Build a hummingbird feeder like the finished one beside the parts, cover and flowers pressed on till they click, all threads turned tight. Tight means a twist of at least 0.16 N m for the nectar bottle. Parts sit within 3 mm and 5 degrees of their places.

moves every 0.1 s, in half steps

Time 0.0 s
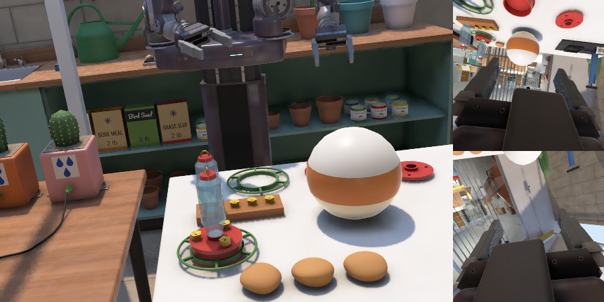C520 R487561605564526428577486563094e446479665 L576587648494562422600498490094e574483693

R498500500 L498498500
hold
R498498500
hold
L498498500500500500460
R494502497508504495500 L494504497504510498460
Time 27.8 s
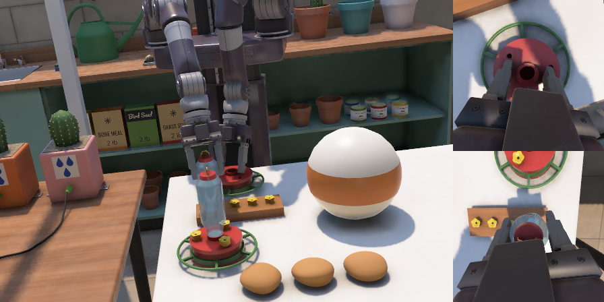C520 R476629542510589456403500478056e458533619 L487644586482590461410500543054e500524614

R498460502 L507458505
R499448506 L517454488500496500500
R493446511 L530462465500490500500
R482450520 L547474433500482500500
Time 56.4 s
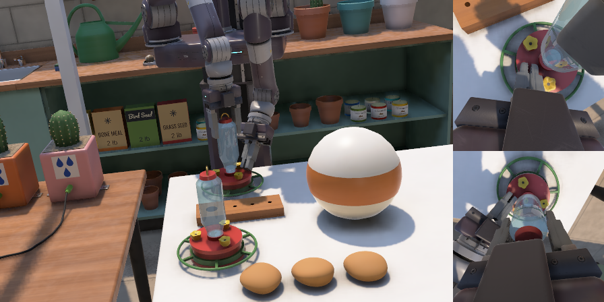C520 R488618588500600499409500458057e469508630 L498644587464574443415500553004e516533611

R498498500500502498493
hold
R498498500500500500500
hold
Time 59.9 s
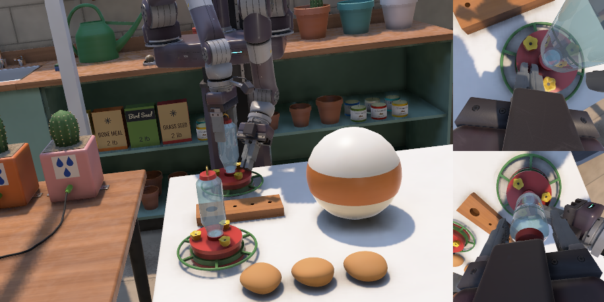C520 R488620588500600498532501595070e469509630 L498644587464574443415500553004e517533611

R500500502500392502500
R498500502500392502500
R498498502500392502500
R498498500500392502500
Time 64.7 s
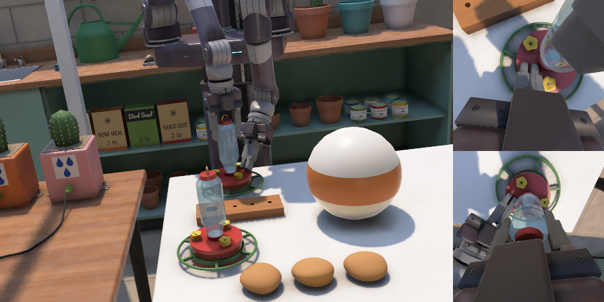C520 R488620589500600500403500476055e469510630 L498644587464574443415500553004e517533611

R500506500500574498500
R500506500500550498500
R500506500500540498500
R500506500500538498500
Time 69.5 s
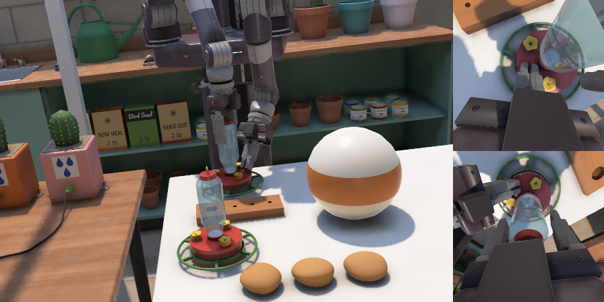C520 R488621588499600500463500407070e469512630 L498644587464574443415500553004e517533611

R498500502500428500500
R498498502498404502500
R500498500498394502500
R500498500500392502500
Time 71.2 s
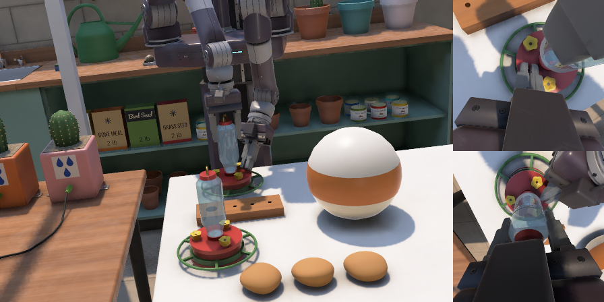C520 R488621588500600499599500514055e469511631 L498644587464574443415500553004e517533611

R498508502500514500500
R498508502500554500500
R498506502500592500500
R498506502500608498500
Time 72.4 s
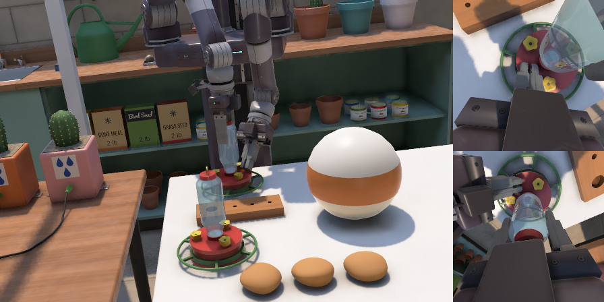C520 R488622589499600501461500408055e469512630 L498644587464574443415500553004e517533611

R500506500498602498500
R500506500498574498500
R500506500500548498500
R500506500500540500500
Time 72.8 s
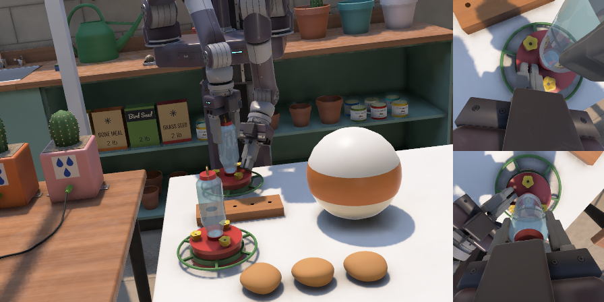C520 R488622588500600501421500438055e469512630 L498644587464574443415500553004e517533611

R500506500500538500500
R500506500500538498500
R500506500500538498500
R500506500500538500500
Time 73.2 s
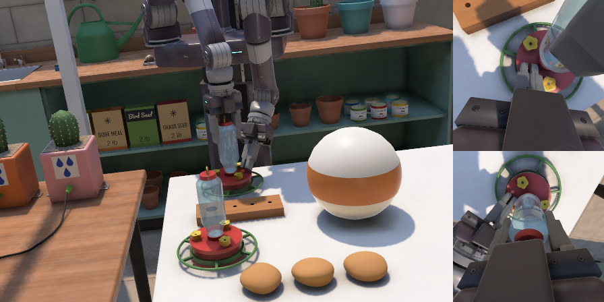C520 R488622588500600500407500462055e469512630 L498644587464574443415500553004e517533611

R500506500500538500500
R500506500500538498500
R500506500500538498500
R500506500500538498500
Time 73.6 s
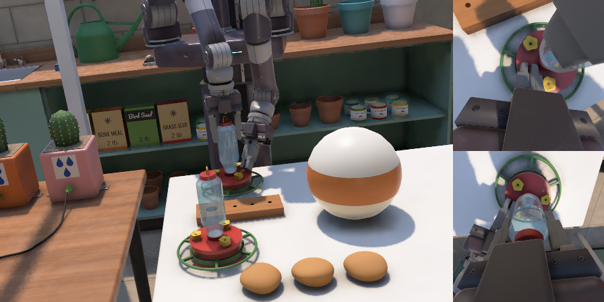C520 R488622589500600500401500489055e469512630 L498644587464574443415500553004e517533611

R500506500500546498500
R500506500500574498500
R500506500500598498500
R500506500500608496500
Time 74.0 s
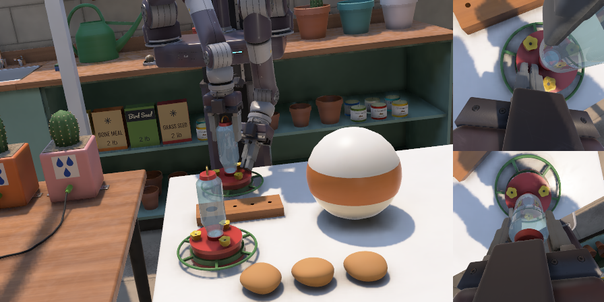C520 R488622589500600500411500545055e469513630 L498644587464574443415500553004e516533611

R500506500500612496500
R500506500500612496500
R500506500498610496500
R498506500498610496500
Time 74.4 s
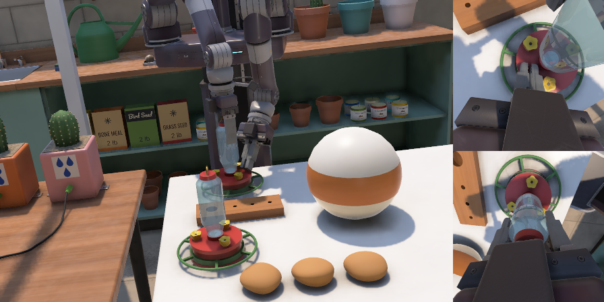C520 R488622589500600500473500596055e469513630 L498644587464574443415500553004e516533611

R498506498498610496500
R498506498498612496500
R498506500496612496500
R498506500496612498500
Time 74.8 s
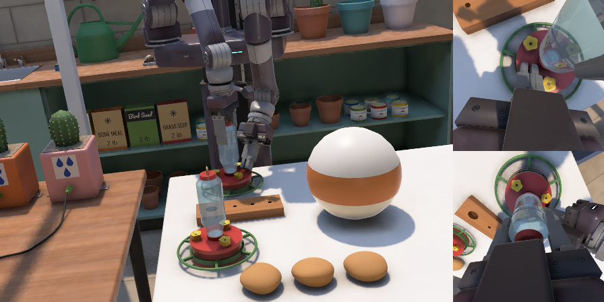C520 R488622588501600500553500585055e469512630 L498644587464574443415500553004e517533611

R498506500498596498500
R498506500498556498500
hold
R498504500498504500500
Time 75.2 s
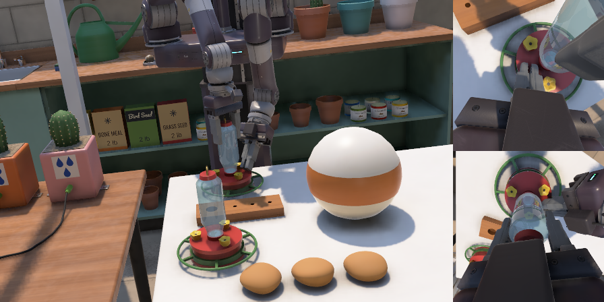C520 R488622588501600499578500562055e469512630 L498644587464574443415500553004e517533611

hold
hold
R498504502498502500515
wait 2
R500500500
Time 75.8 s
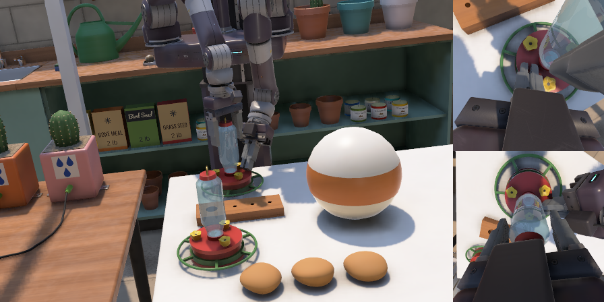C520 R488623588500600499579500562070e469513631 L498644587464574443415500553004e517533611

R500498500500486500500
R500498500500446500500
R498498502498410502500
R498500502498396502500
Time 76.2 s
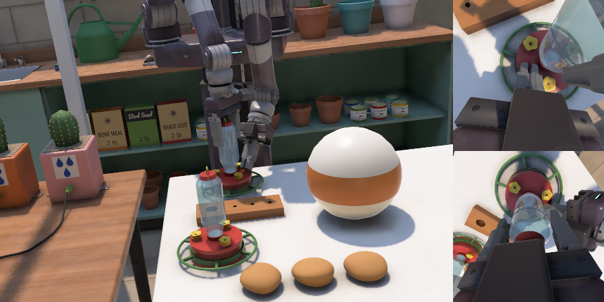C520 R488623588500600499551501586070e469513631 L498644587464574443415500553004e517533611

R500498502500394500500
R500498502500394500500
R498498502498394502500
R498500502498394502500
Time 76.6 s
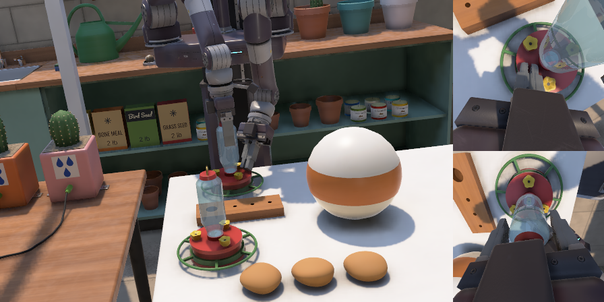C520 R488623588501600499473501596070e469513631 L498644587464574443415500553004e517533611

R500500500500394502500
R500498500500394502500
R498498502500394502500
R498498504500394502500
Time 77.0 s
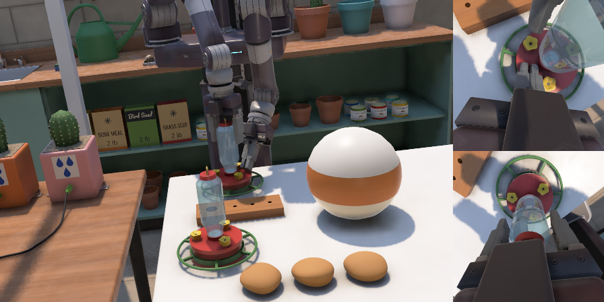C520 R488623588501600499412501547070e469513630 L498644587464574443415500553004e517533611

R498500502500394500500
R500500502500394500500
R498498502498394502500
R498498502498394502500
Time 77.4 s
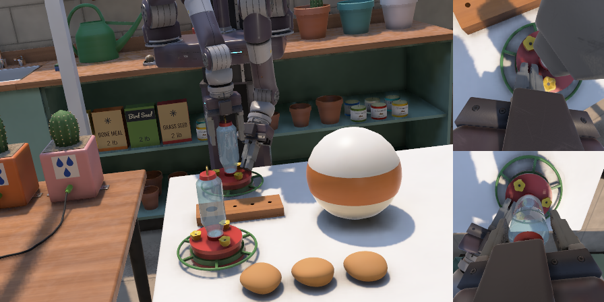C520 R488623588501600500405501469070e469513630 L498644587464574443415500553004e517533611

R500498502500394502500
R500498500500394502500
R500498500498394502500
R498500502498394502500
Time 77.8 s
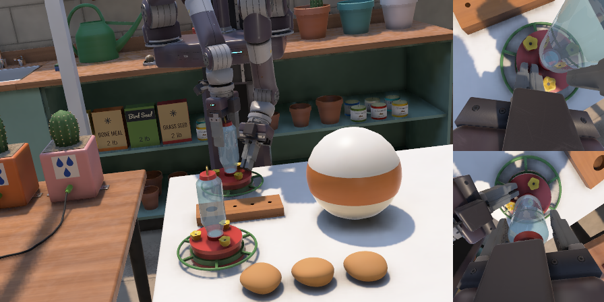C520 R488623588500600500456500410070e469513630 L498644587464574443415500553004e517533611

R498500502500394502500
R500498502500394500500
R500498500498394500500
R498498500498394502500
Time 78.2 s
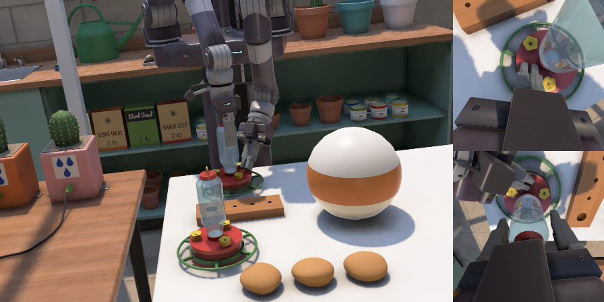C520 R488623588500600499535499406070e469513630 L498644587464574443415500553004e517533611

R498498502498394502500
R500498502500392502500
R500498502500394502500
R500498500498394500500
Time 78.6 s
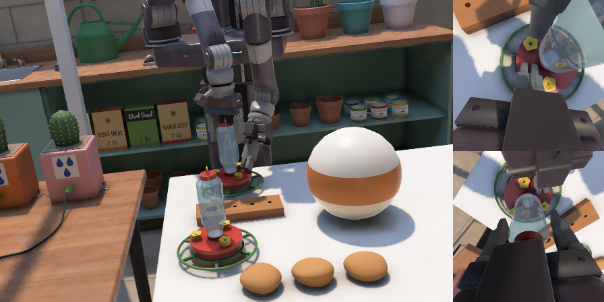C520 R488623588500600499592500460070e469513631 L498644587464574443415500553004e517533611

R498500502498406500480
R498500502500448502500
R498498502500484500500
R498498500
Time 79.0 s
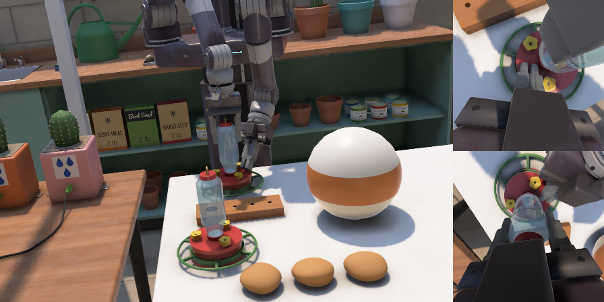C520 R488623588500600499600500503055e469513631 L498644587464574443415500553004e517533611

R498502500
R500506500500500500494
R500508500
hold
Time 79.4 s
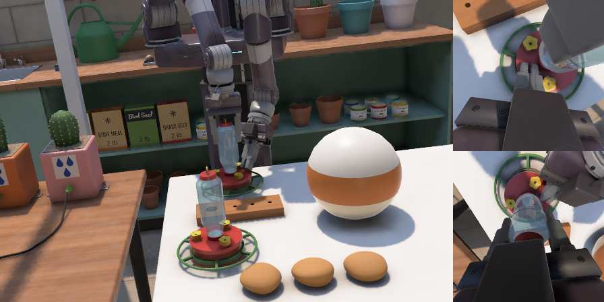C520 R488623588500600499600500503055e469513630 L498644587464574443415500553004e517534611

R498508500500514500500
R498508502500554498500
R498508502500590498500
R500506502500604498500
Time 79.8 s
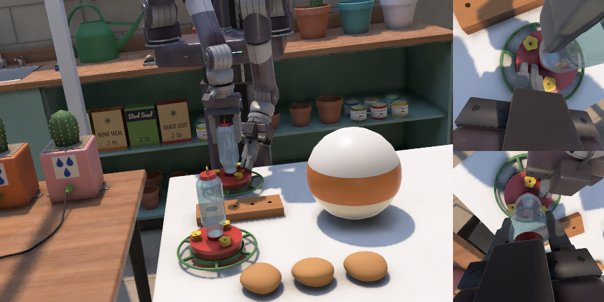C520 R488623588499600499595500468055e469513630 L498644587464574443415500553004e516534611

R500506502500606498500
R500506500500606496500
R500506502500608496500
R500506500500608496500
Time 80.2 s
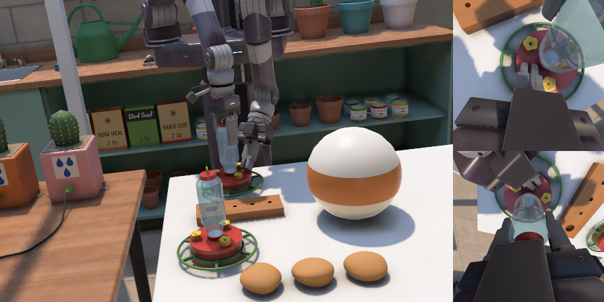C520 R488623588498600500543500410055e469514630 L498644587464574443415500553004e517533611

R500506500499606494500
R500506500497606494500
R500506500498608496500
R500506500498608496500
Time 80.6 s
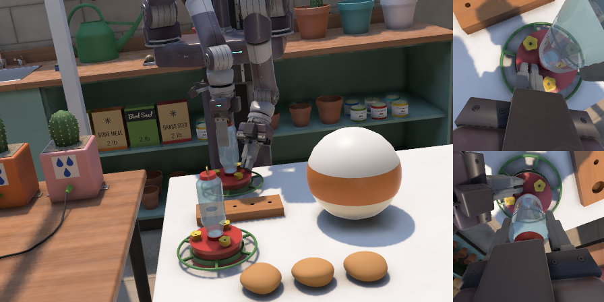C520 R488623588499600501466500406055e469514630 L498644587464574443415500553004e517533611

R500508500498606496500
R500506500498606496500
R500506500498598498500
R500506500500572498500
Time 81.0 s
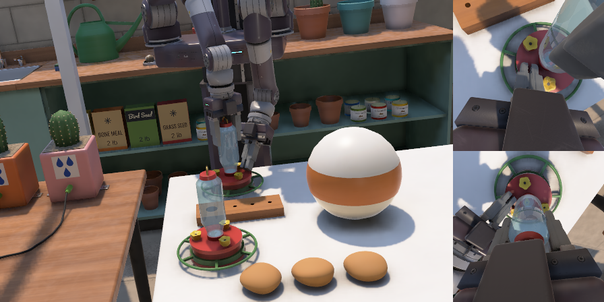C520 R488624588500600500411500455055e469514630 L498644587464574443415500553004e517533611

R500506500500548498500
R500508500498540498500
R500508500498538498500
R500506500500536498500
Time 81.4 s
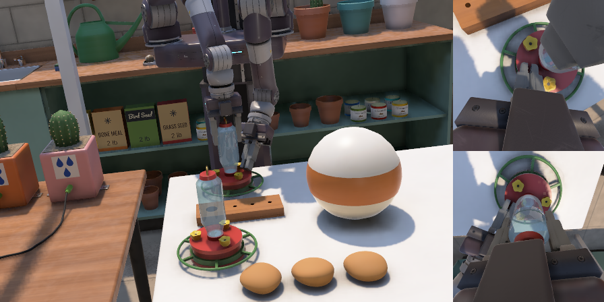C520 R488624588500600500401500486055e469514630 L498644587464574443415500553004e517534610

R500506500500536498500
R500506502500536498500
R500506500500536496500
R500506500500536496500
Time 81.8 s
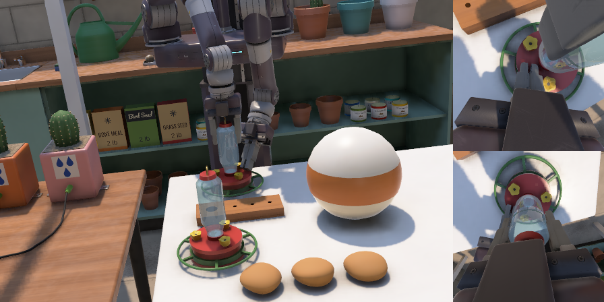C520 R488624588500600500401500512055e469514630 L498644587464574443415500553004e516533611

R500508500500536498500
R500506500498536496500
R500506502498546496500
R500506500500572496500
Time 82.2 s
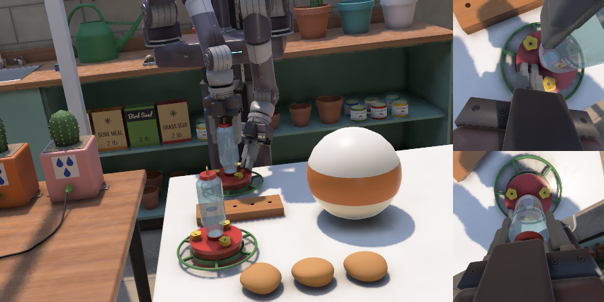C520 R488624588500600500408500540055e469514630 L498644587464574443415500553004e516533611

R500506500500588496500
R500508500498580496500
R500506500498564496500
R500506500498558496500
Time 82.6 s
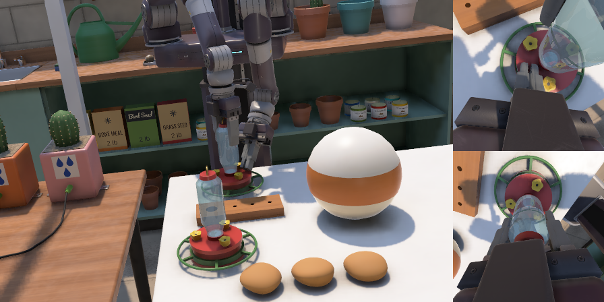C520 R488624588499600500444500583055e469514630 L498644587464574443415500553004e517533611

R500508500498558496500
R500508500497558494500
R500506500497554494500
R500498500500498500500 L500498500500500500500
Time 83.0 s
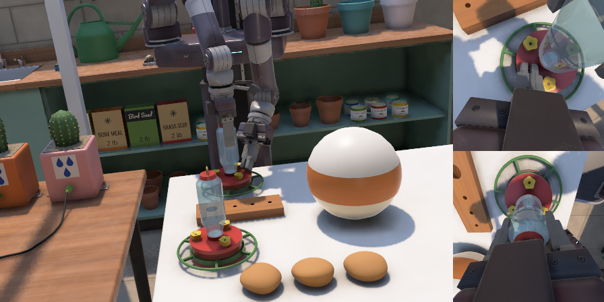C520 R488624588500600500481500598055e469514630 L498644587464574443415500553004e517533611

hold
hold
hold
L498500504
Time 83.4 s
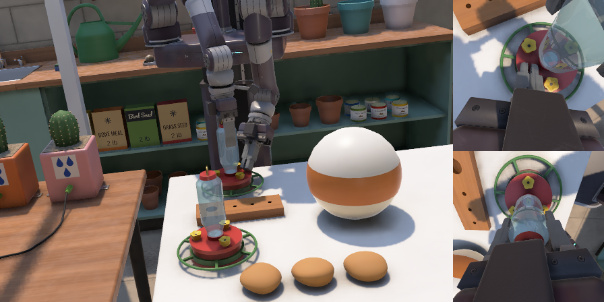C520 R488624588500600500472500596055e469514630 L498644587464574443415500553004e517533611

hold
R498498502500500500519
hold
hold
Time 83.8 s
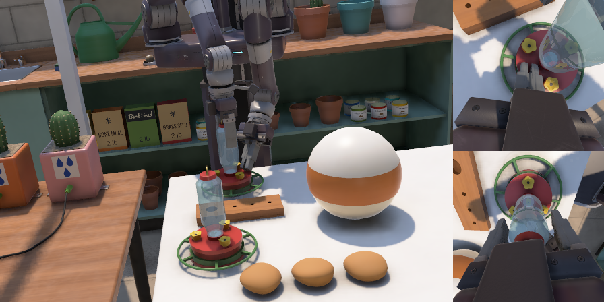C520 R488624588500600500472500596074e469514630 L498644587464574443415500553004e517533611

hold
hold
R498482502 L501488506
R498458502 L505474510
R500432502 L520460516500502500500
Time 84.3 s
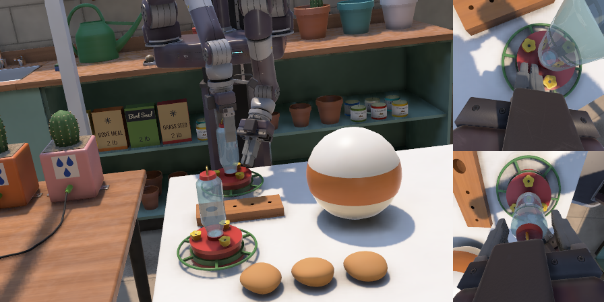C520 R488618588500600500472500596074e469511631 L499640588464574443416500554004e517531611

R498418504500498500500 L537452526500504500500
R490412505 L556456534500506500500
R479416506 L572464536500510500540
R449434512 L566474531500512502540
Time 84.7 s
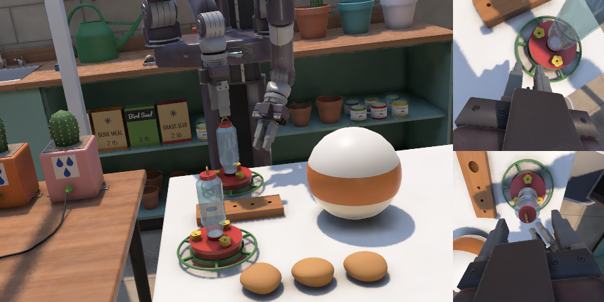C520 R485600589500600500471501596074e465498637 L512632595461574445419500558037e533523611

R418458519 L549482523500508502528
R414476519 L526490513500504500500
R431486515500502502500 L507496505
R459494510 L500498502
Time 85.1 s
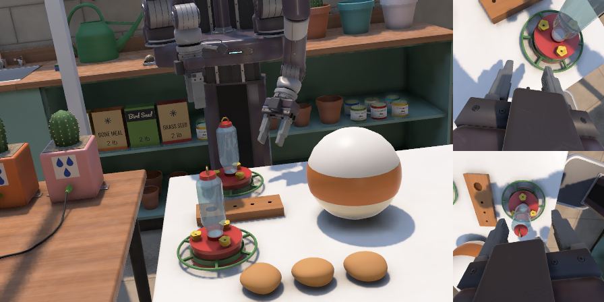C520 R469595592500600499472501596074e456490640 L517630597459574447421500561050e544521613

R485498506
hold
hold
hold
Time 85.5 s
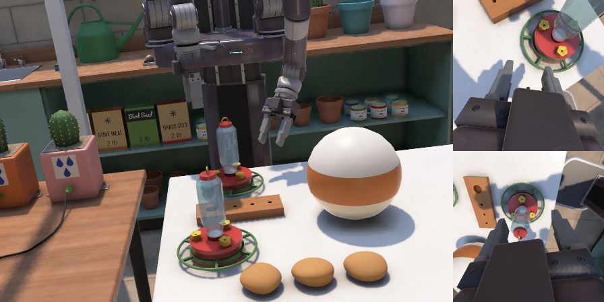C520 R468595592499600500472500596074e455489640 L518630597459574447420500561050e544521613

hold
hold
hold
hold
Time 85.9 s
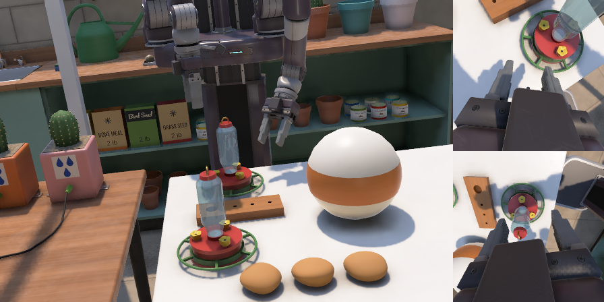C520 R468595592499600500472500596074e455489640 L518630597459574447420500561050e544521613

hold
hold
hold
hold
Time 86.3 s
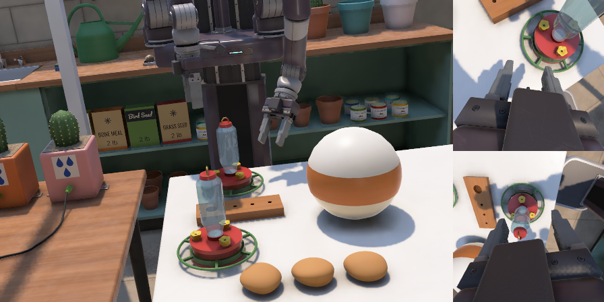C520 R468595592499600500472500596074e455489640 L518630597459574447420500561050e544521613

done
